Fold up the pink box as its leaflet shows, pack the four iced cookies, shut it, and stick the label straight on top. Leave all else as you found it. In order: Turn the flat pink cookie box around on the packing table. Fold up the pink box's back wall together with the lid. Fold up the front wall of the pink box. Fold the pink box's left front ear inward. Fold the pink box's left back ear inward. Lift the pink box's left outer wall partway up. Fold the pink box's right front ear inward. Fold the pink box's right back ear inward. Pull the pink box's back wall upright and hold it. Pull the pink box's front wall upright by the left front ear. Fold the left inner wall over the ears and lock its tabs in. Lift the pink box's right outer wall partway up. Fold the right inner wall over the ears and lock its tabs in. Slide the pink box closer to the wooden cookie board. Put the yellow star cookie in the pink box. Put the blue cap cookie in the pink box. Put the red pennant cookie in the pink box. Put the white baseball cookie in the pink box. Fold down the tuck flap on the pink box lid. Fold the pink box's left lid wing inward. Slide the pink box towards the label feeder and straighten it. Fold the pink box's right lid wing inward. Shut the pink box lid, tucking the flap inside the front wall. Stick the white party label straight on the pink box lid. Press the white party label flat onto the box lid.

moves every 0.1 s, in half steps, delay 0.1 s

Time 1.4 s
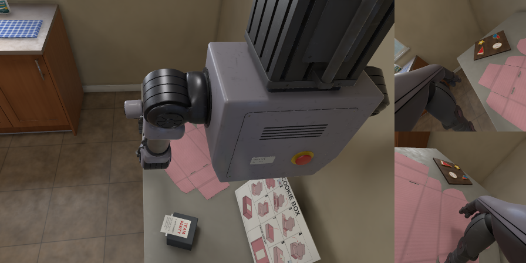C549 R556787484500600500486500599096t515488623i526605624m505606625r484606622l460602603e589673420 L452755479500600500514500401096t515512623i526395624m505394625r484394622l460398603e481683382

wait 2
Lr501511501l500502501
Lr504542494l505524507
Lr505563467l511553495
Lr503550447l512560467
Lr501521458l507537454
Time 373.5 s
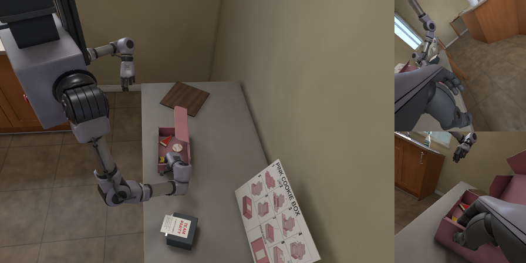C549 R486796445475595516486479597004t515537625i521556625m505554626r488543556l472540551e445727373 L421768557500600493490507599047t515484624i523422625m505422625r489459566l473462559e362712537

R488500504500498500500 B504497497
R492500502 B503498497
hold
R496500493
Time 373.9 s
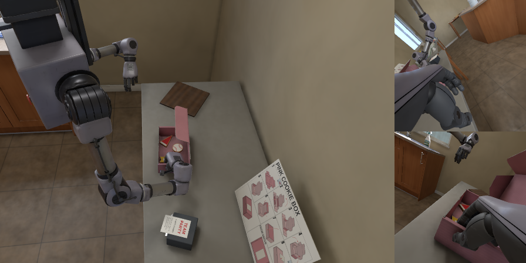C549 R486796445475595516486480597004t515537625i521556625m505554626r488543556l472540551e446727373 L424768557500600493491507599047t515484624i523422625m505422625r489459566l473462559e366712537

R493500492 B501500499
R491500496 B503499498
R491500500500498500500 B505498496
R488500502 B506498495
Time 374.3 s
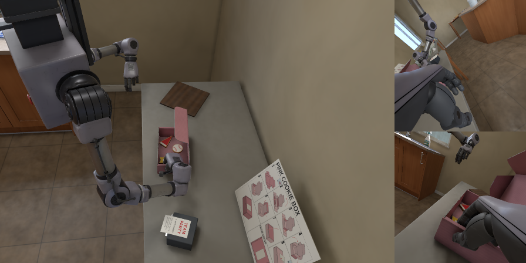C549 R485796444475595516486480597004t515537625i521556625m505554626r488543556l472540551e445727372 L425768557500600493491507599047t515484624i523422625m505422625r489459566l473462559e367712537

R486500503502498499500 B507498494
R480500504502498499500 B508497493
R478500505500496500500 B510496492
R476500506 B511496491
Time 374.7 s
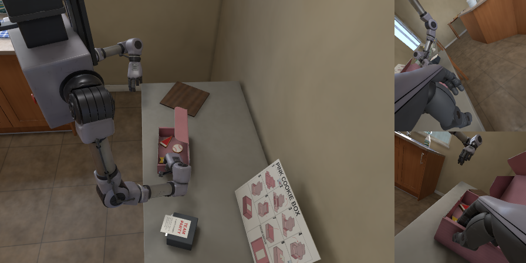C549 R485796444475595517486479597004t515537625i521557625m505554626r488543556l472540551e444727372 L431768557500600493493507600047t515484624i523422625m505422625r489459566l473462559e372712539

R476500506501496502500t503529486m500481487 B512496490
R472500506501494502500 B513496489
R469500506500494500500 B514496489
R467498506500496500500 B514495488
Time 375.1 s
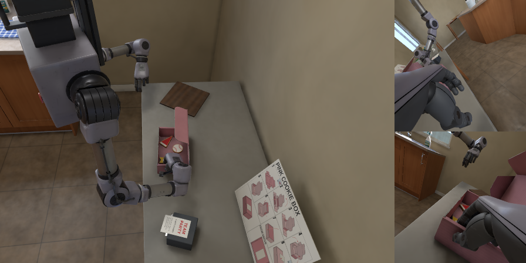C549 R485796444475595516485479597004t515537624i521556625m505554625r488543556l472540551e444727372 L440768558500600493496507600047t515484624i523422625m505422625r489459566l473462559e380712541

R467498506500496500500 B515495488
R467500506500494500500 B515495487
R466500509502494499500 B516495486
R466498509503496501500 B516494487
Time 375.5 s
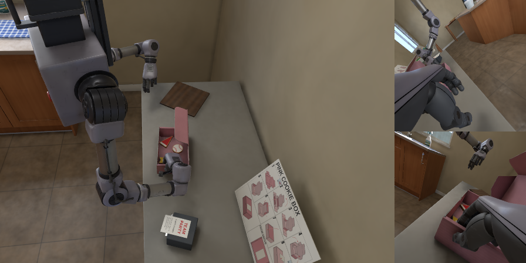C549 R485796445475596516485480597004t516537624i521556625m505554625r488543556l472540551e443727373 L452768558500600493500507600047t515484624i523422625m505422625r489459566l473462559e391712543

R464500506501496502500 B516494487
R469498506500494500500 B515495487
R465500507500494500500 B515495487
R465500507500494500500 B515495487
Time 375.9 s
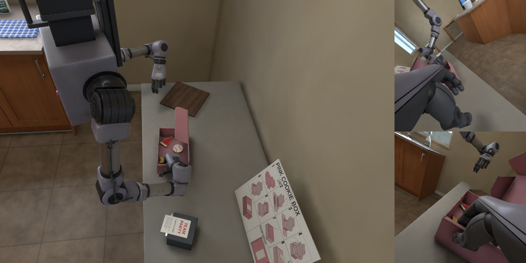C549 R485796444475595516485479597004t516537624i521556625m505554625r488543556l472540551e443727374 L464768557499600493504507600047t515484624i523422625m505422625r489459566l473462559e402712545

R469500506500494500500 B514495488
R469498506t502529487m500481489 B514495489
R472498506500496500500 B513496489
R475500504500496500500 B512496490
